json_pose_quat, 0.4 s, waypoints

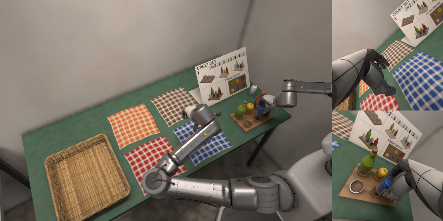R 554 -205 117, 0 0 -100, 99 -11 0, 25, tips 15 31 134, 25 73 135, 6 72 135, -11 68 132. L 562 268 223, 0 0 -100, -100 2 0, 69, tips 12 -8 134, 25 -93 136, 6 -93 135, -11 -95 132. Base. Camera -28 629 1165, 59 -21 -78, -36 -93 -1
{"right": {"position": [0.554, -0.205, 0.117], "rotation": [0.002, -0.745, -0.668, -0.001], "gripper": 0.025, "thumb": [0.015, 0.031, 0.134], "index": [0.025, 0.073, 0.135], "middle": [0.006, 0.072, 0.135], "ring": [-0.011, 0.068, 0.132]}, "left": {"position": [0.562, 0.268, 0.223], "rotation": [0.002, 0.700, -0.714, -0.001], "gripper": 0.069, "thumb": [0.012, -0.008, 0.134], "index": [0.025, -0.093, 0.136], "middle": [0.006, -0.093, 0.135], "ring": [-0.011, -0.095, 0.132]}, "base": [0.000, 0.000, 0.000]}

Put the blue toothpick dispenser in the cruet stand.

{"right": {"position": [0.554, -0.205, 0.101], "rotation": [0.001, -0.746, -0.666, -0.003], "gripper": 0.010, "thumb": [0.015, 0.045, 0.130], "index": [0.024, 0.063, 0.133], "middle": [0.006, 0.069, 0.134]}, "left": {"ring": [-0.011, -0.094, 0.132]}}
